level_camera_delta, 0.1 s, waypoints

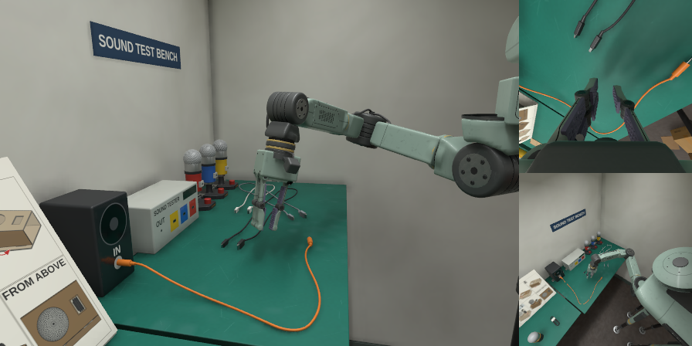R 11 262 705, -20 96 -19, 91 25 32, 25. Base. Camera 1145, 0 22 98, 100 1 0

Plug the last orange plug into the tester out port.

R588526540514541476500 B500500500
